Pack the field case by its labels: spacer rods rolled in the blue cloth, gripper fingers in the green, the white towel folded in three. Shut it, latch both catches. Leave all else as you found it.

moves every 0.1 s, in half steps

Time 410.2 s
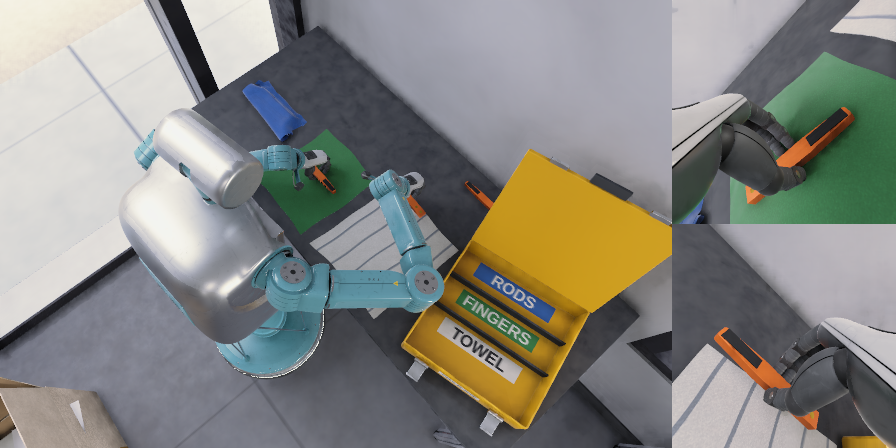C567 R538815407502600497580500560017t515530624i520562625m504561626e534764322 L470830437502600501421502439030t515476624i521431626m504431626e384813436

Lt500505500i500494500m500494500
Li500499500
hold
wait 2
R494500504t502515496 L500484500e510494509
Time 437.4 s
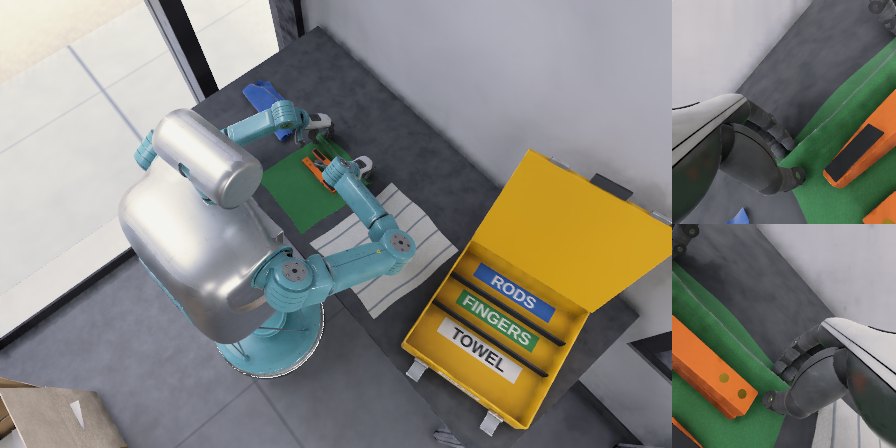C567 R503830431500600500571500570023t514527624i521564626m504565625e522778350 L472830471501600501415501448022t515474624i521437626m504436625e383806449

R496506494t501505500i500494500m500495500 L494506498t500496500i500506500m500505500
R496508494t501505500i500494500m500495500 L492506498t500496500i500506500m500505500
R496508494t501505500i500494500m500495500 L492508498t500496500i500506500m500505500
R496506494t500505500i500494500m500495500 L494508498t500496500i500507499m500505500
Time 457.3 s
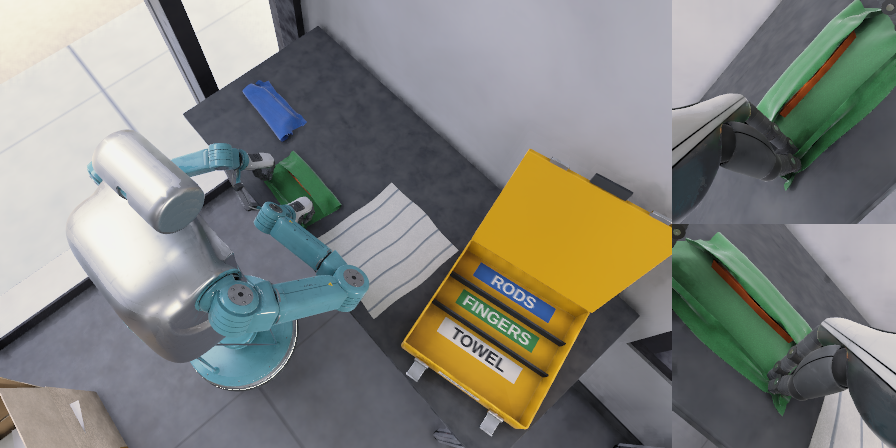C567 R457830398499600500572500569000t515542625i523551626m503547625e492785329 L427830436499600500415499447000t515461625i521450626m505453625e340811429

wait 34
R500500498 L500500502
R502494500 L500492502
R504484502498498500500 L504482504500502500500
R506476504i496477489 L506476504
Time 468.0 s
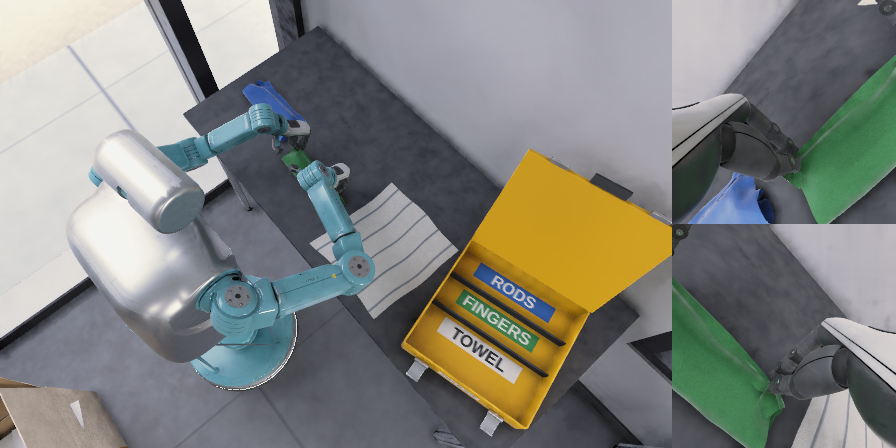C567 R484820419494600495571508570000t514542625i521551626m502547625e495774336 L455820457493600496415492447000t515461625i522450625m505453626e372801440

R519514513 L519516513
R517516513m503490495 L517516513502500498500
R515520513502500498500 L515516513
R515518513 L515518513502500496500
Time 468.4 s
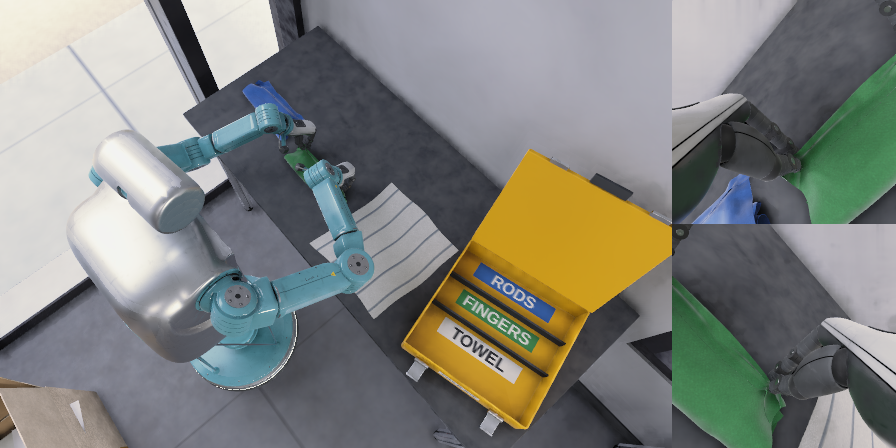C567 R489825423494600495571507570000t514542625i521551626m502547625e495775337 L459824460494600497415493447000t515461625i522450625m505453626e374800440

R515516511502500498500 L513516513
R514514509502500498500 L511514511
R510512507 L510510509
R506508504 L506508506502500498500
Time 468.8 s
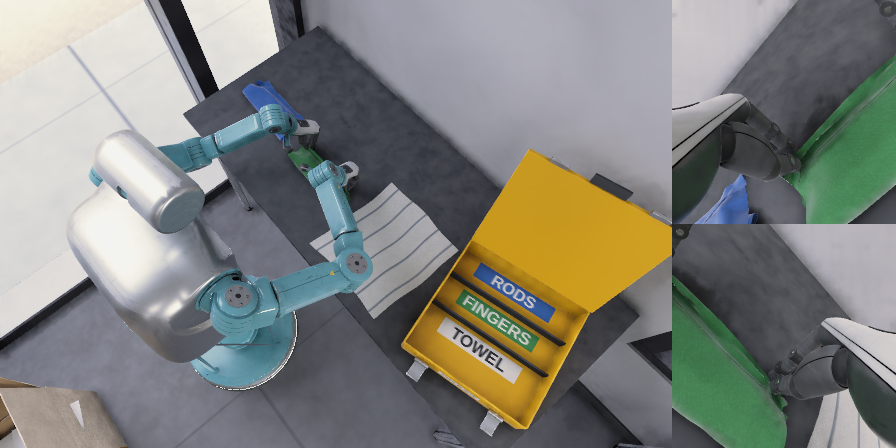C567 R491827425495600496571506570000t514542625i521551626m502547625e494776338 L462827462495600497415494447000t515461625i522450625m505453626e376800439

R504504502500502498500
L500502500
hold
hold
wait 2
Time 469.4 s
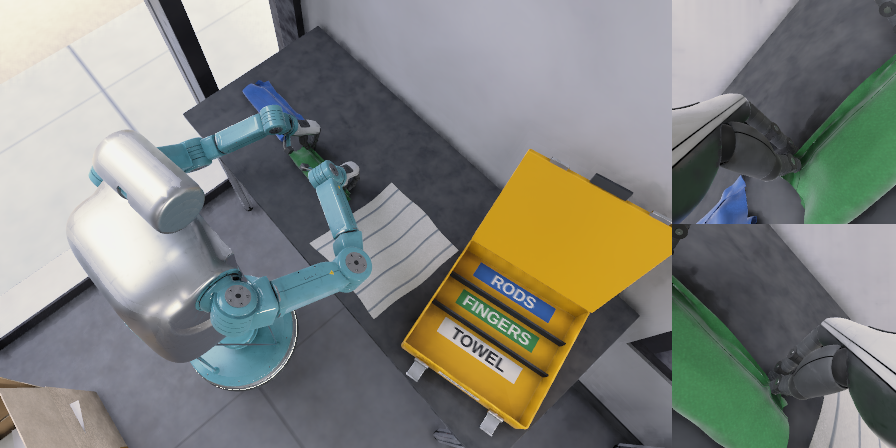C567 R492828425496600496572505569000t514542625i521551626m502547625e494776338 L463828463496600498415496447000t515461625i522450625m505453626e376800439

R504500502t504528487i497480491m503493496 L502500502t503471487i497519491m500507495
R506500504502500498500t503509495i499498499m502505499 L504500504t502489495i499502498m499494499
R506498504t501487499i499514501m500519500 L506500506500500498500t500510499i500484500m498478502
R504500502502498498500t500479500i500517500m500523500 L506500504t500519500i499480500m499477500
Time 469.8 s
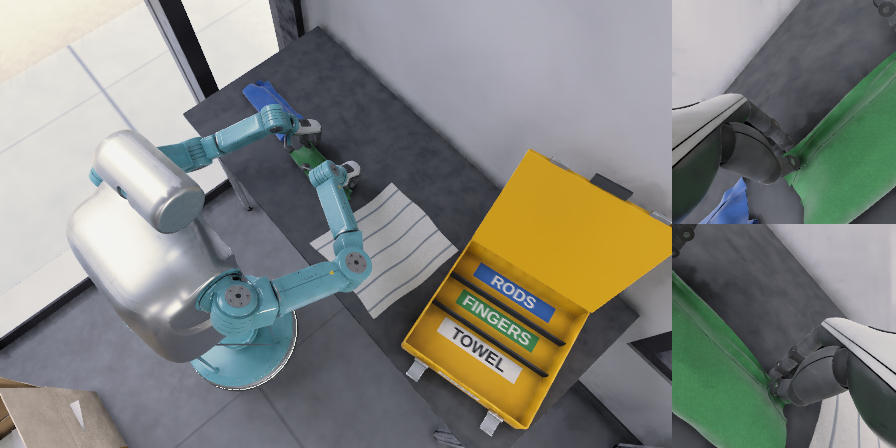C567 R493828426497600497572504569000t514540624i521553626m504554625e494776338 L463828464497600498415496447000t515460624i521447625m505446625e376800439

R506498504t501477499i499522498m500519500 L506500504502500498500t500522500i499480499m499482499
R504500504502500498500t500487500i500514499 L506500504t500512500i500488500m500492499
R504498504t500496500i500507500m500503500 L506500504500500498500t500503500i500496500
R504500504i500501500
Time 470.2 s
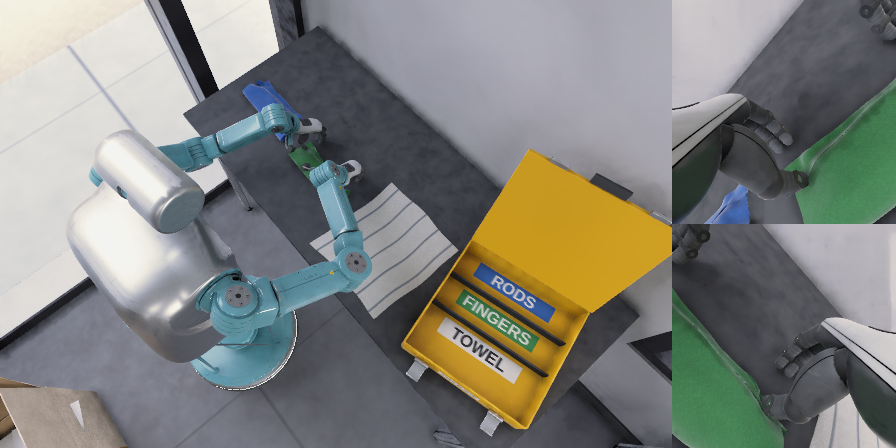C567 R494828427498600499572502570038t515520624i521573625m504572625e494776338 L464828464498600499415497447037t515480624i521427625m504428625e377800439

R506498504502500498500t500501500i500499500 L506498504502502498500
R506498504 L506498504502502498500
R506500504502500498500 L506500504500500498500
R506500504 L504500504500500498500
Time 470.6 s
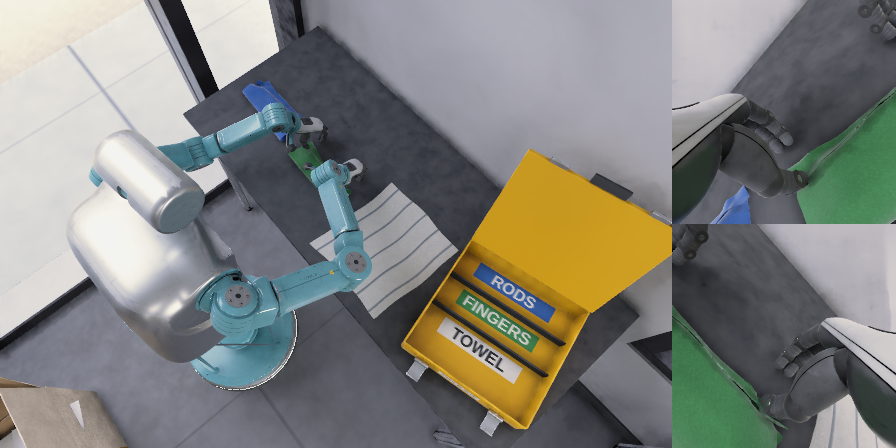C567 R495828428499600500572500570036t515521624i521572625m504572625e494776338 L466828465499600499415499448036t515479625i521428625m504428625e377799439

R502500502 L504500502
hold
hold
hold
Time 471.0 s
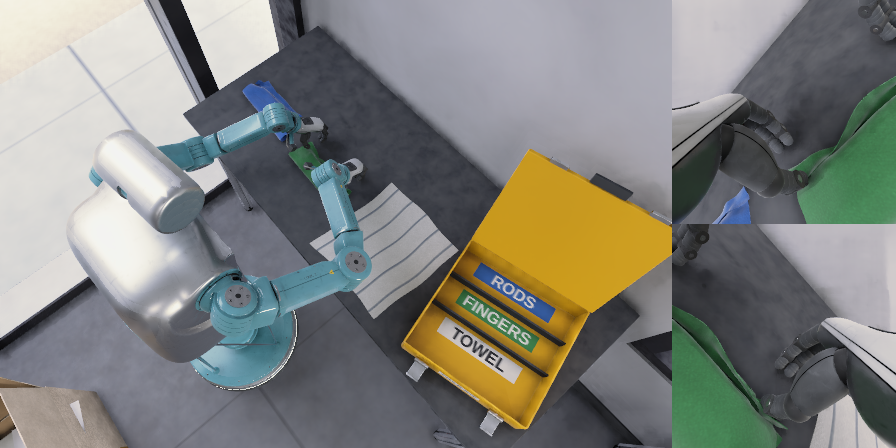C567 R496827428499600500572500570036t515521624i521572625m504572625e494776338 L466828466499600500415499448036t515479625i521428625m504428625e377799439

hold
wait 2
R500498500t500499500i500501500m500501500 L500498500
R500488500t500494500i500506500m500506500 L500486500t500505500i500495500m500495500
R500476500t500488500i500512500m500512500 L498474500500498498500t500511500i500489500m500489500
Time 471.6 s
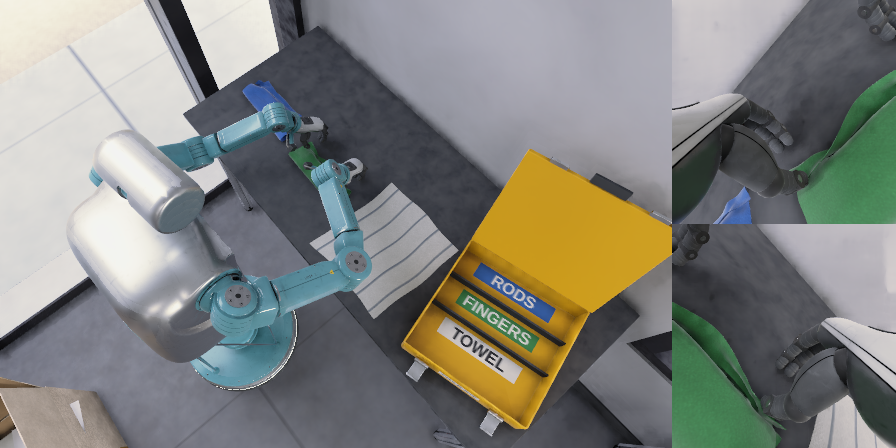C567 R496827428499600500572500570037t515521624i521573625m504573625e494775338 L466827466499600500415499448036t515479625i521428625m504428625e377799440

R498464500500500498500t500484500i500516500m500516500 L494462504t500516500i500484500m500484500
R494460500t500482500i500518500m500517500e508478504 L488458507t500518500i500483500m500483500
R486466499500502500500t500483500i500516500m500516500 L475464517t500517500i500483500m500483500
R480478497t500489500 L465476524502498500500
